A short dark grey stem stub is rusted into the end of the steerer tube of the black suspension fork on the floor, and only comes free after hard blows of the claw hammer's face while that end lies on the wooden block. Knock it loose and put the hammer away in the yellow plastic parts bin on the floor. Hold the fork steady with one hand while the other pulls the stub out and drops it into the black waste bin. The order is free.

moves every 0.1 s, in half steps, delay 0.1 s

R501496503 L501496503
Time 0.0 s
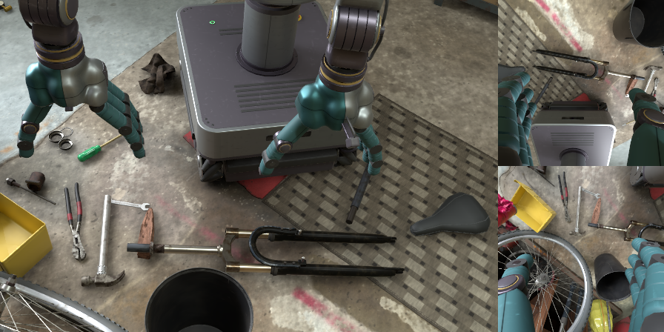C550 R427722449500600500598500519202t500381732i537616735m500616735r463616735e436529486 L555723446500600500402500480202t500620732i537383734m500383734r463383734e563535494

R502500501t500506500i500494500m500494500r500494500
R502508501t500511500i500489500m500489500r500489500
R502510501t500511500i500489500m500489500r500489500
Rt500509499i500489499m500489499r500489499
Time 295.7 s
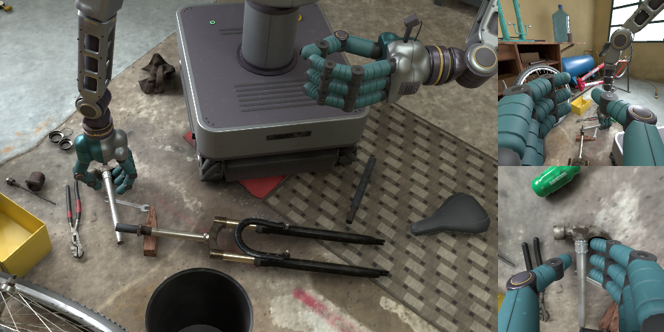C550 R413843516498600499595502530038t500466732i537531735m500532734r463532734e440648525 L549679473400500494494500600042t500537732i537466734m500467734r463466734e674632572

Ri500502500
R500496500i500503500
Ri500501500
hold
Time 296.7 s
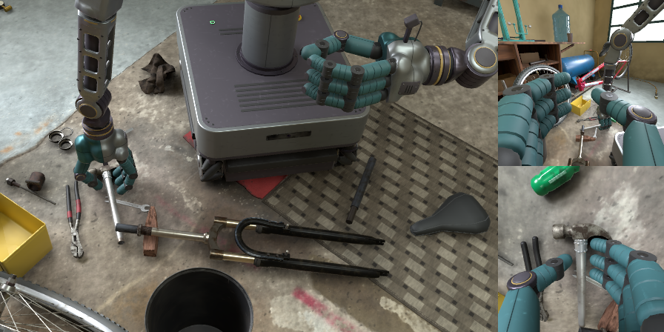C550 R413843516499600499595501531035t500468731i537531735m500531734r463531734e440648525 L549679473400500494494500600042t500537732i537466734m500467734r463466734e674632572

Rt500500501i500498500m500499500r500499500
Rt500498502m500501501
Rt500494502i500502501r500501501
Rt500496501r500500501
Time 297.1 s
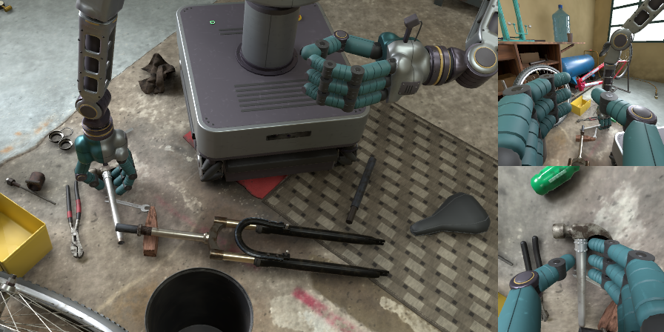C550 R414843516498600499595502531029t500471731i537527734m500528734r463529734e441648524 L549679473400500494494500600042t500537732i537466734m500467734r463466734e674632572

hold
hold
hold
R500494500
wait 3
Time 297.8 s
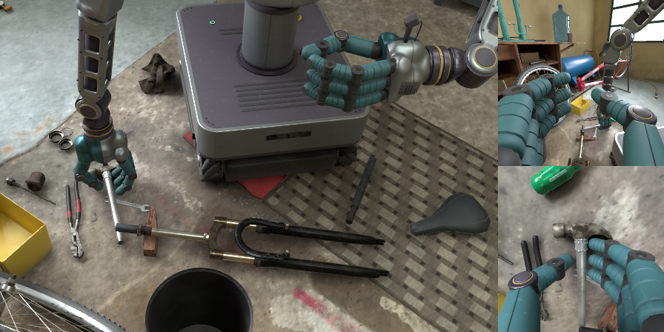C550 R413843515498600499595502531031t500469732i537528734m500529735r463528735e440648524 L549679473400500494494500600042t500537732i537466734m500467734r463466734e674632572

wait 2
R502498501
R502500501
R502502501
R500500500
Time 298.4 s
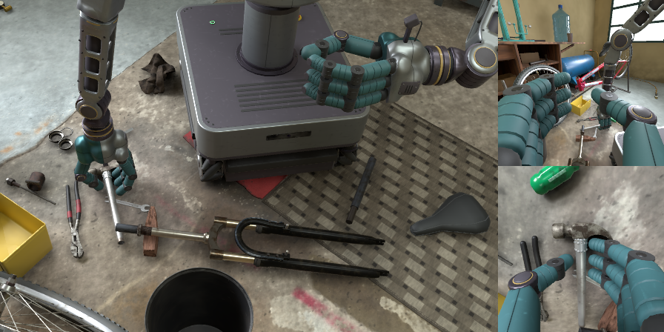C550 R414843516499600499595502531031t500469732i537528734m500529735r463528735e441648524 L549679473400500494494500600042t500537732i537466734m500467734r463466734e674632572

R498500499
R498500499
R500496500
hold
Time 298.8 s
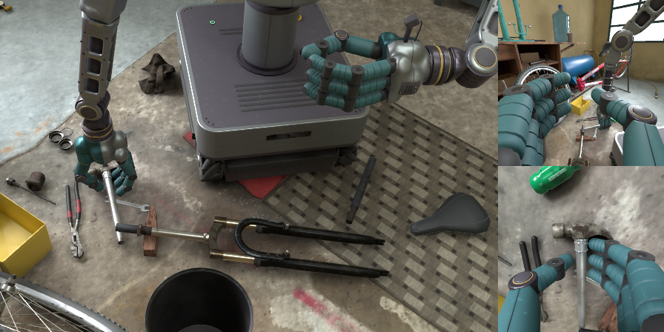C550 R414844515499600499595501531031t500469732i537528734m500529735r463529734e442649525 L549679473400500494494500600042t500537732i537466734m500467734r463466734e674632572

hold
hold
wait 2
R501496503
Rt500502500i500498500m500497500r500497500
